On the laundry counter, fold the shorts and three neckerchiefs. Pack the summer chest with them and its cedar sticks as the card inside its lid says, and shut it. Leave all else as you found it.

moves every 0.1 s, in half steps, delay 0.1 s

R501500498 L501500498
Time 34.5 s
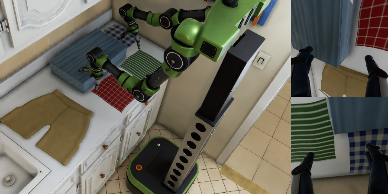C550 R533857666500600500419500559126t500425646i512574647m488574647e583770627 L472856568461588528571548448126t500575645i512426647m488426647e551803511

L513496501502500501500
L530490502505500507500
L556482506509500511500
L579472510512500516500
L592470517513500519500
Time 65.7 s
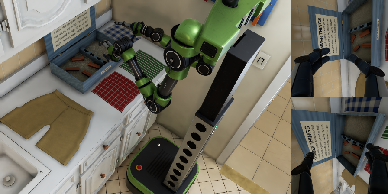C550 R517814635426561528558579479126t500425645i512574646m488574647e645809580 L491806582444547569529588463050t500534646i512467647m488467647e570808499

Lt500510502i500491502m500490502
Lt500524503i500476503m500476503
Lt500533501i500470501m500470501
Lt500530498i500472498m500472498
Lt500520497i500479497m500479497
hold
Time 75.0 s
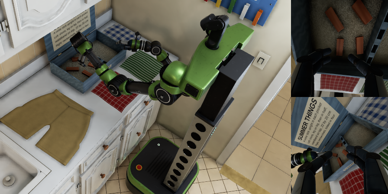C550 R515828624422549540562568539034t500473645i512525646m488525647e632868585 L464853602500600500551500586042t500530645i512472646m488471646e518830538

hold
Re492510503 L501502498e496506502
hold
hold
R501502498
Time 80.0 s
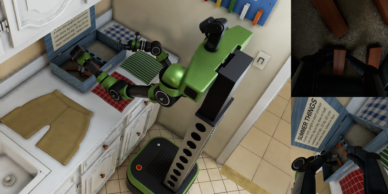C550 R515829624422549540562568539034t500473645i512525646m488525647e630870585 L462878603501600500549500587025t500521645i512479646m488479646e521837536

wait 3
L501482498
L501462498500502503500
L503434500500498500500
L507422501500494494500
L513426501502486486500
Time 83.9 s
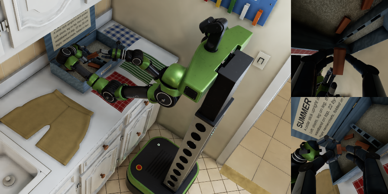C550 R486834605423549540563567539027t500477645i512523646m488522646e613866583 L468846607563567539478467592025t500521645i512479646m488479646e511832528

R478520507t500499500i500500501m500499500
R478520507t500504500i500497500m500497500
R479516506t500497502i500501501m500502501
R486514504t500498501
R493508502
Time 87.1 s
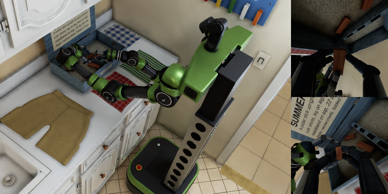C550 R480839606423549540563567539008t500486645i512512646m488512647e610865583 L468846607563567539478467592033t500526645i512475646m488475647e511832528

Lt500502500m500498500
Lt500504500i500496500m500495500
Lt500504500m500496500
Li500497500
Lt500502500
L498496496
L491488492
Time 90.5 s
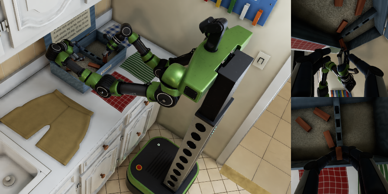C550 R493852624468593521555500583008t500486645i512512646m488512647e587850602 L456834600563567539478467592044t500531645i512470647m488470647e502820526

R502510504
R503510503
R503510500
R503510500
R501512498
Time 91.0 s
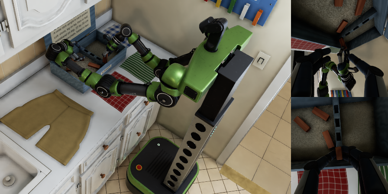C550 R494854625468593521555500583008t500486645i512512646m488511647e588850602 L456834600563567539478467592044t500531645i512470647m488470647e502820526

R501512498
R501512498
R503512500
R503512500
R503512500
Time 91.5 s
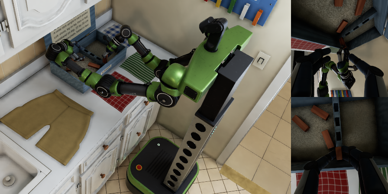C550 R493857625468593521555500583008t500486645i512512646m488511647e589851601 L456834600563567539478467592044t500531645i512470647m488470647e502820526

R501512498
R501512498
R501512498
R503512500
R503512500
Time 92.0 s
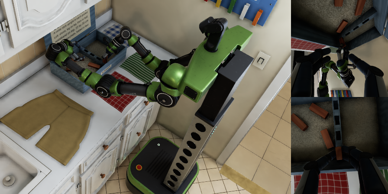C550 R493859625468593521555500583008t500486645i512512646m488511647e590852601 L456834600563567539478467592044t500531645i512470647m488470647e502820526

R503512500
R503512500
R501512498
R501512498
R501512498
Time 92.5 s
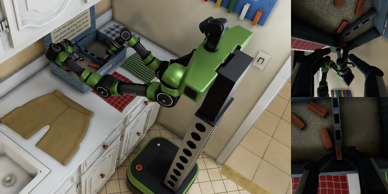C550 R493862625468593521555500583008t500486645i512512646m488511647e591853601 L456834600563567539478467592044t500531645i512470647m488470647e502820526

R503512500
R503512500
R503512500
R501512498
hold
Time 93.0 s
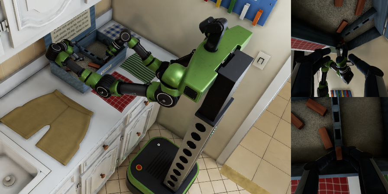C550 R493864625468592521555500583008t500486645i512511646m488511647e592853600 L456834600563567539478467592044t500531645i512470647m488470647e502820526

R503500500
hold
hold
hold
hold
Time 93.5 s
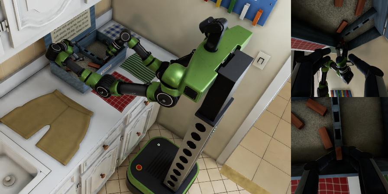C550 R494864625468593521555500583008t500486645i512511646m488511647e592853600 L456834600563567539478467592044t500531645i512470647m488470647e502820526

hold
Rt500510496i500491496m500490496
Rt500503499i500497499m500497499
Rt500499500i500501500m500501500
Rt500498500i500502500m500502500
Rt500497500i500503500m500503500
R500502500t500497500i500504500m500504500
Ri500503500m500503500
Rt500499500i500503500m500504500
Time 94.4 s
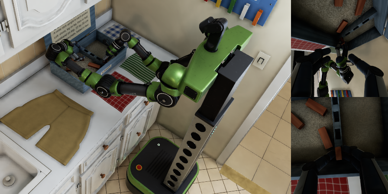C550 R493864625468593521555500583017t500481645i512516646m488516647e592853600 L456834600563567539478467592044t500531645i512470647m488470647e502820526

Rt500497500i500504500m500505499
Rt500496500i500506500m500506499
hold
Ri500503500
R504498498t500498500i500502500m500502500
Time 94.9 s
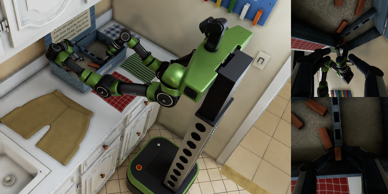C550 R493864625468593521555500583027t500477645i512522647m488522646e592853600 L456834600563567539478467592044t500531645i512470647m488470647e502820526

R508482497
R512462492t500498500i500502500m500502500
R516444490499502504500
R521436489498506511500
R524438491497512519500
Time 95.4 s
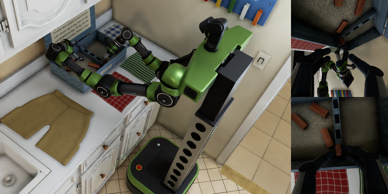C550 R496855624466592521556502583031t500475645i512524647m488524646e591853601 L456834600563567539478467592044t500531645i512470647m488470647e502820526

R524444494496518526500 L504500501
R523448499495520530500 L508504509498502506500
R523452501494520532500 L514508520494506513500t500499500i500501500m500501500
R523454504495520533500 L522512533490510523500
R524458505495520533500 L528518543489512530500t500499500
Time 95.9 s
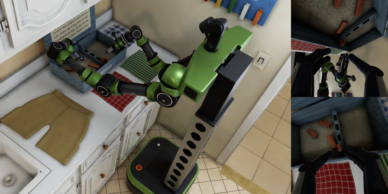C550 R500843623450584523565519573031t500475645i512524647m488524646e598858599 L458835603560572535483469594043t500531645i512471647m488470647e503820529

R526460510495520533500 L530522548488514535500
R526462512494520534500 L530524548487514536500m500501500
R527466515495520533500 L527524545487516536500
R528470517495520533500 L526526544487516536500
R530474518494520532500 L525528541488516535500
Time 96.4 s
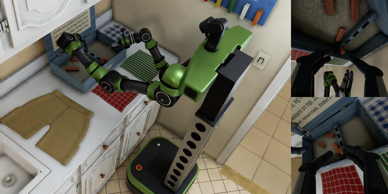C550 R505835626435570529568538562031t500475645i512524647m488524646e609863596 L463840613542588521502476597042t500530645i512471647m488471647e509820538

R530476521495520533500 L524532537488516535500m500501500
R530480524495520533500 L522538533488518535500t500496499i500503499m500503499
R530484526495520533500 L520544531487518533500t500499500i500501500m500501500
R530488529495520533500 L519556527487516533500t500497500i500503500m500503500
R529492531495520533500 L519568524488514532500t500501500i500499500m500499500
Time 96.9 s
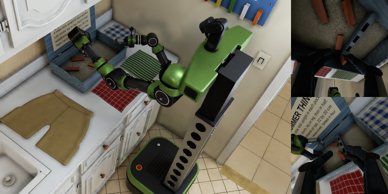C550 R511830632424554537565558549031t500475645i512524647m488524646e621868591 L467849620519598508519488597038t500528645i512473646m488473646e516823545

R526496528496518529500 L517578517491514529500t500500501i500501500m500499500
R521498521497514521500 L515582513492512525500m500499500
L510572506493508520500
R506502505 L507556504495506514500
R502502501500502503500 L504532501498504509500
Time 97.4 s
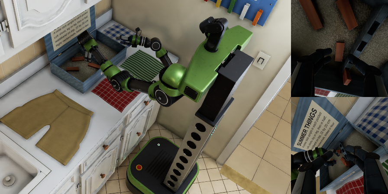C550 R514829637421544542560568542031t500475645i512524647m488524646e629870588 L469865623502600500528499596038t500528646i512473646m488473646e523830546

L503516500
hold
hold
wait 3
R501500496
hold
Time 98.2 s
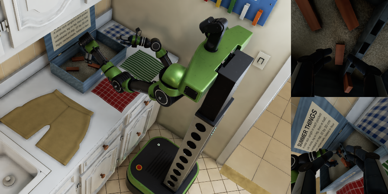C550 R514829637421543543560568542031t500475645i512524647m488524646e629870588 L469867623501600500529500596038t500528646i512473646m488473646e523831546

hold
R501502498
L501500498
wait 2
L501504498
L501510498
L501514498
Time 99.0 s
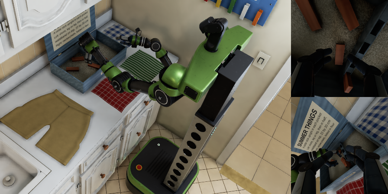C550 R514829637421543543560568542031t500475645i512524647m488524646e629870588 L469868623501600500529500596038t500528646i512473646m488473646e523831546

L501516498
L501516498
L501516498
L501514498
L501514498
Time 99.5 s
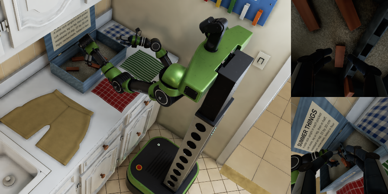C550 R514829637421543543560568542031t500475645i512524647m488524646e629870588 L469871623501600500529500596038t500528646i512473646m488473646e524831546

L501514498
L501516498
L501516498
L501514498
L501514498
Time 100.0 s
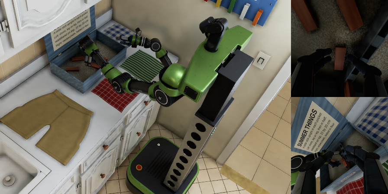C550 R514829637421543543560568542031t500475645i512524647m488524646e629870588 L469874623501600500529500596038t500528646i512473646m488473646e524832545

L501514498
L501516498
L501514498
L503516500
L501500498
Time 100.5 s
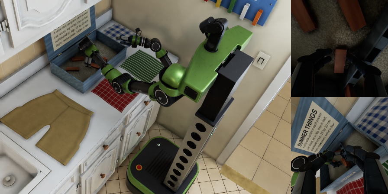C550 R514829636421543543560568542031t500475645i512524647m488524646e629870588 L469877623501600501529499596037t500527646i512473646m488473646e524832545

L503496500
L503496500
Lt500502499
hold
hold
hold
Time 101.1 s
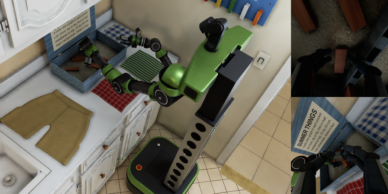C550 R514829637421543543560568542031t500475645i512524647m488524646e629870588 L469876623501600500529500596037t500527645i512473646m488473646e524832545

L503502500
Lt500503501
L501504498
L503506497
L503508497499500502500t500503501
hold
L503510497
L503502500500500500500
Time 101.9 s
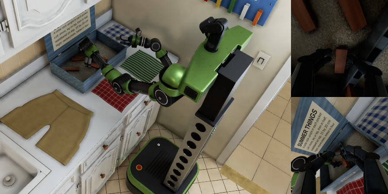C550 R514829636421543543560568542031t500475645i512524647m488524646e629870588 L469876622500600501529499596039t500529645i512473646m488473646e524833545

hold
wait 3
Lt500501500
hold
L503500500497500500500
L501502498496502502500
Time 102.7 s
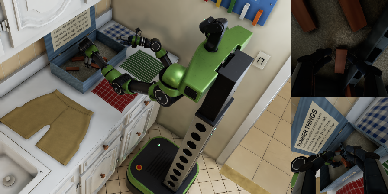C550 R514829637421543543560568542031t500475645i512524647m488524646e629870588 L469876622500600500528499596038t500528645i512473646m488473646e524833545

L503502497
L501504496
L501506496t500501501
L500506494500500500500
L500506494
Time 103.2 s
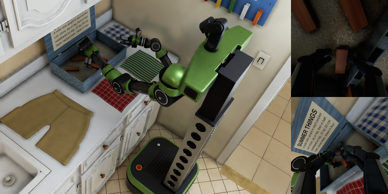C550 R514829637421543543560568542031t500475645i512524647m488524646e629870588 L469877622500600499529501596039t500529646i512473646m488473646e524833545

L500506494
L501504496t500499499
L501504496
L501504496
hold
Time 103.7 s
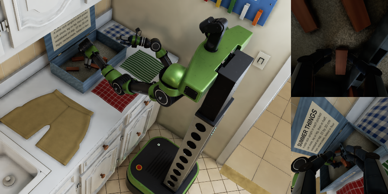C550 R514829637421543543560568542031t500475645i512524647m488524646e629870588 L469878621500600499529501596039t500529645i512473646m488473646e524833544

L501504498
hold
hold
hold
Lt500495500i500504500m500505500
hold
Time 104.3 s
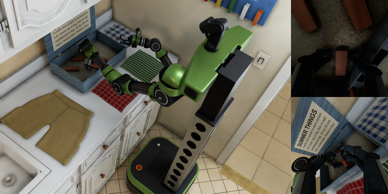C550 R514829637421543543560568542031t500475645i512524647m488524646e629870588 L469878621500600499529501596037t500528645i512474646m488473646e524833544

Li500504500
hold
Lt500493498i500505499m500505499
Lt500488497i500509498m500508498
Lt500488496i500510497m500509497
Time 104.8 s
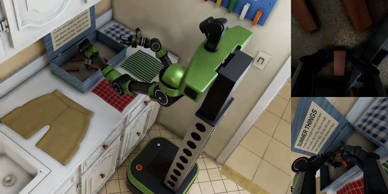C550 R514829637421543543560568542031t500475645i512524647m488524646e629870588 L469878621500600499529501596026t500522645i512478646m488479646e524833544

Lt500489496i500511497m500510497
hold
hold
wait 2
L501482498
L501462498
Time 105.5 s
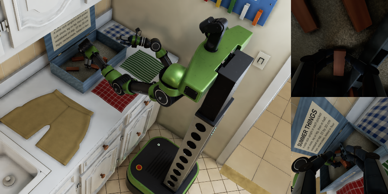C550 R514829637421543543560568542031t500475645i512524647m488524646e629870588 L469878621500600499529501596024t500521644i512479646m488480646e524833544

L501436498
L501422498500496497500
L501424498502488489500
L501438498507480480500
L500456494508476473500
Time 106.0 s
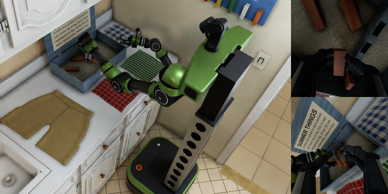C550 R514829637421543543560568542031t500475645i512524647m488524646e629870588 L469863621505600501524498597024t500521644i512479646m488480646e522830545

L498464490511476470500
L495470488512478468500
R500502497 L495472485513478467500
R488504492 L492474485513480467500
R471508485498502499500 L492476485516480466500
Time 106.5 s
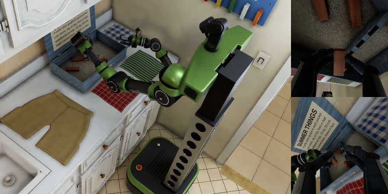C550 R514829636421544543560568542031t500475645i512524647m488524646e629870588 L468856619528595513504486599024t500520644i512479646m488480646e516827542

R449512474 L490478484516482466500
R434516463497502497500 L490480481515482465500
R427518452 L489480479515482465500
R427516447 L486480480513482467500
R428512442 L486480480513482467500
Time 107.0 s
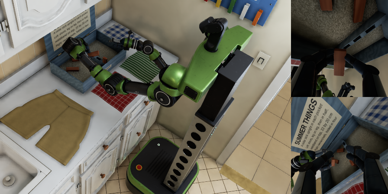C550 R500832629422546543562568540031t500475645i512524647m488524646e621868588 L466851616548583528485476596023t500520644i512480646m488481646e512827536

R431508439 L486480480515484468500
R435506435502498501500 L487484481512486471500
R439504433503498503500 L491488486510490477500
R449504442503498503500 L494492492506494487500
R463502454
